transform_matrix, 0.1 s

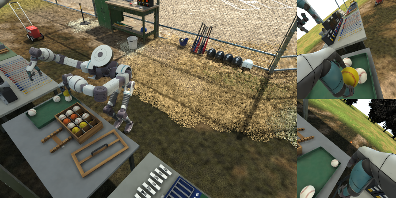R 530 -593 340, 1 1 -100, 99 -15 1, 50, tips 21 10 153, 21 106 155, 9 54 93. L 463 -343 159, 1 -1 -100, -8 100 -1, 43, tips 22 -14 153, 21 -100 154, 9 -56 79. Base. Camera 1503 1026 1355, -69 -27 -67, -35 94 -1
right matrix: 0.151 0.989 0.011 0.530 0.988 -0.151 0.011 -0.593 0.013 0.009 -1.000 0.340; gripper: 0.050; thumb: 0.021 0.010 0.153; index: 0.021 0.106 0.155; middle: 0.009 0.054 0.093
left matrix: -0.997 -0.080 0.015 0.463 -0.081 0.997 -0.012 -0.343 -0.013 -0.014 -1.000 0.159; gripper: 0.043; thumb: 0.022 -0.014 0.153; index: 0.021 -0.100 0.154; middle: 0.009 -0.056 0.079
base: 0.000 0.000 0.000

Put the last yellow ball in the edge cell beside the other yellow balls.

right matrix: 0.151 0.989 0.010 0.530 0.988 -0.151 0.010 -0.593 0.011 0.008 -1.000 0.341
left matrix: -0.997 -0.080 0.010 0.486 -0.080 0.997 -0.001 -0.293 -0.010 -0.002 -1.000 0.159; gripper: 0.028; thumb: 0.022 -0.027 0.152; index: 0.022 -0.088 0.154; middle: 0.009 -0.055 0.080
